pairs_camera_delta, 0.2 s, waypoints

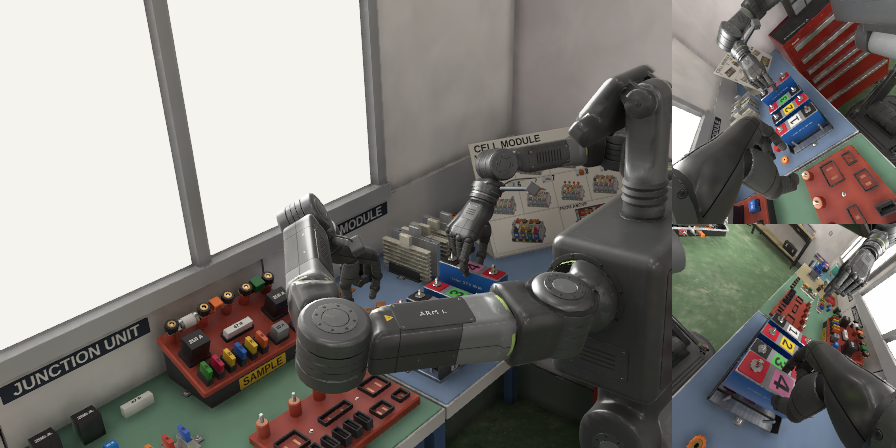R 292 90 1521, 8 91 41, -71 34 -62, 19, tips 14 24 124, 15 72 125, 6 45 63, -10 43 56, -22 41 51. L 48 137 1313, 8 91 42, -71 35 -61, 24, tips 15 -19 124, 15 -74 126, 6 -43 74, -10 -40 66, -22 -39 59. Base. Camera 1724, -8 -91 -41

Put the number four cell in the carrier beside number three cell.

R: position x=+0 y=+3 z=+1 rotation rx=+0.1 ry=+0.1 rz=+0.2 grip=-15 thumb thumb_x=+6 thumb_y=+42 thumb_z=-19 index index_x=+8 index_y=-43 index_z=-21 ring ring_x=+1 ring_y=-1 ring_z=+0 little little_x=+0 little_y=+0 little_z=+0 | L: position x=+0 y=+0 z=-2 rotation rx=-0.4 ry=-0.2 rz=+0.1 grip=+1 thumb thumb_x=+0 thumb_y=+1 thumb_z=+0 index index_x=+0 index_y=+0 index_z=+0 middle middle_x=+0 middle_y=+0 middle_z=+0 ring ring_x=+0 ring_y=+1 ring_z=-1 little little_x=+0 little_y=+0 little_z=+0 | base forward=+0 left=+0 turn_left=+0.0
